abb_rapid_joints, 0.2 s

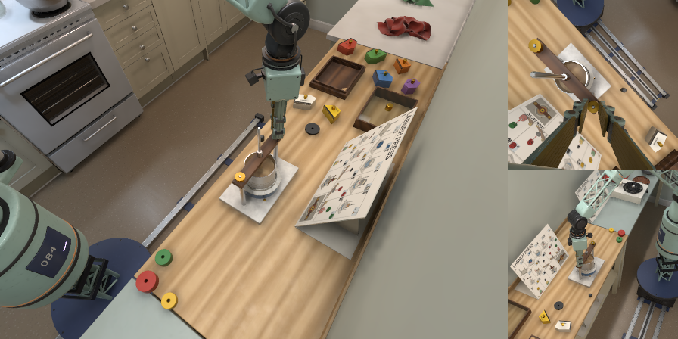R joints -26 43 89 0 48 17, 805 374 1009, 0 0 -100, -14 99 0, 27. Torso joints 161. Base. Camera 788 -196 1626, -6 55 -83, 100 6 -3
MoveAbsJ [-25.8,43.5,88.7,0.0,47.7,17.4], vmax, fine, tool0;
g_MoveTo 26.9;
Set_torso [160.6];
Set_base [0.0,0.0,0.0];

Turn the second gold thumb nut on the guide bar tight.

MoveAbsJ [-25.8,43.4,88.8,-0.1,47.6,36.8], vmax, fine, tool0;
g_MoveTo 19.0;
